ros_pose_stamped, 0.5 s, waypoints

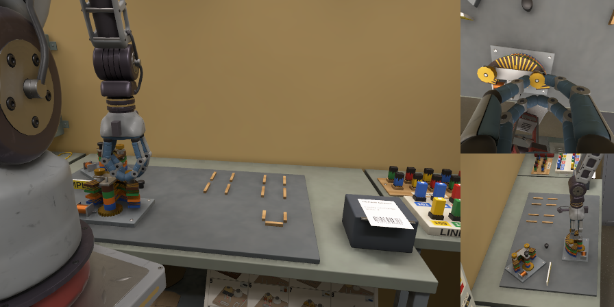R 622 180 114, -1 0 -100, 40 -92 0, 18, tips 18 -17 147, 18 17 147, -18 5 142, -18 -5 142. Base. Camera 84 -312 388, 87 38 -31, 40 -92 1
pose: {position: {x: 0.6217, y: 0.1802, z: 0.1142}, orientation: {x: -0.979, y: -0.202, z: 0.002, w: 0.002}}
gripper: {position: 0.0179}
thumb: {thumb_x: 0.0175, thumb_y: -0.0167, thumb_z: 0.1466}
index: {index_x: 0.0184, index_y: 0.0172, index_z: 0.1469}
middle: {middle_x: -0.0184, middle_y: 0.0049, middle_z: 0.1417}
ring: {ring_x: -0.0184, ring_y: -0.0049, ring_z: 0.1417}
base: {forward: 0.0000, left: 0.0000, turn_left: 0.000}

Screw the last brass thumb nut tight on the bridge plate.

pose: {position: {x: 0.6215, y: 0.1819, z: 0.1144}, orientation: {x: -0.991, y: -0.135, z: 0.004, w: 0.000}}
gripper: {position: 0.0030}
thumb: {thumb_x: 0.0192, thumb_y: 0.0116, thumb_z: 0.1323}
index: {index_x: 0.0164, index_y: -0.0217, index_z: 0.1239}
middle: {middle_x: -0.0184, middle_y: -0.0195, middle_z: 0.1264}
ring: {ring_x: -0.0184, ring_y: 0.0195, ring_z: 0.1264}
base: {forward: 0.0000, left: 0.0001, turn_left: 0.000}
